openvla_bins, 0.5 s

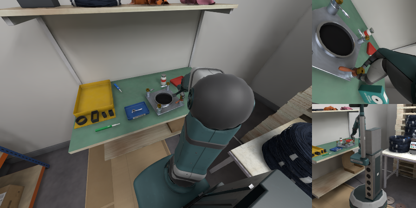R 189 -54 752, 27 63 73, -17 -71 68, 9, tips 14 29 124, 15 62 125, 7 45 63. Base. Head -26 46. Camera 593, 0 -70 -72

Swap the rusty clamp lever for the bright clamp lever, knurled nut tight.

128 128 128 128 128 128 33 126 95 142 122 159 143 128 128 128 128 128 128 128 128
